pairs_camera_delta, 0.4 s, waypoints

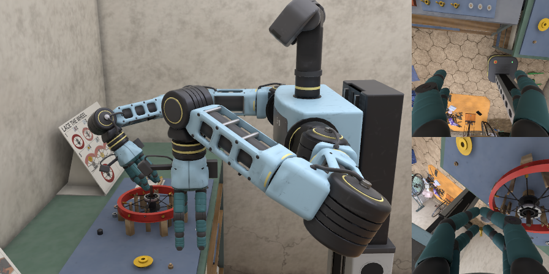R -161 131 1255, 60 79 14, -42 16 89, 0, tips 19 -8 131, 19 6 131, -19 12 132, -19 -10 132. L -26 159 802, 2 95 30, 0 -30 95, 112, tips 19 66 131, 19 -66 131, -19 -66 131, -19 66 131. Base. Camera 683, -2 -95 -30

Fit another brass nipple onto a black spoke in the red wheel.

R: position x=-19 y=+20 z=-40 rotation rx=+5.3 ry=-48.8 rz=+5.2 thumb thumb_x=+0 thumb_y=+1 thumb_z=+0 index index_x=+0 index_y=-1 index_z=-1 middle middle_x=+0 middle_y=-4 middle_z=-2 ring ring_x=+0 ring_y=+4 ring_z=-2 | L: position x=+0 y=+0 z=+0 rotation rx=+0.1 ry=+0.0 rz=+0.0 | base forward=+0 left=+0 turn_left=+0.0
